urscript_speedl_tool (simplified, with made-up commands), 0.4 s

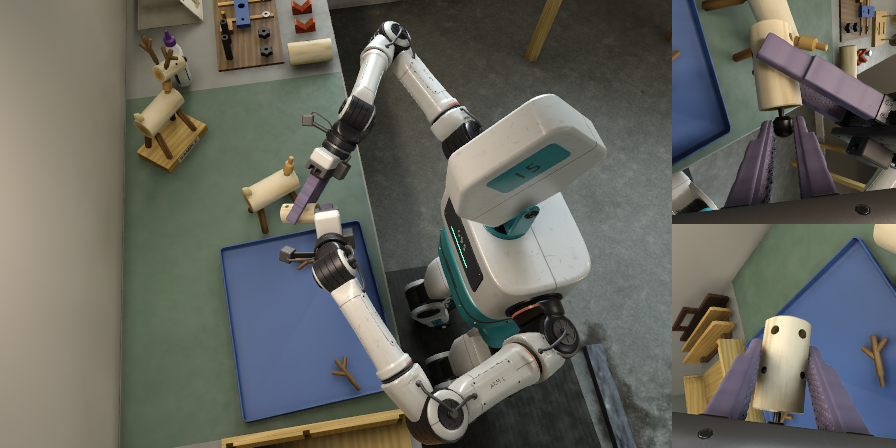R -99 1087 571, -50 63 -59, 30 77 56, 43. L -31 1060 560, -6 64 77, -13 -77 63, 19. Base. Camera 1324, -1 89 45, 100 1 0

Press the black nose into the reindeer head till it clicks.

right: speedl(in_tool([-0.005, -0.001, -0.003, 0.00, -0.01, -0.01]), a=5)
right: rq_move(189)
left: speedl(in_tool([0.021, -0.001, 0.005, 0.00, 0.01, -0.01]), a=5)
left: rq_move(254)
set_base([0.000, 0.000, 0.000])
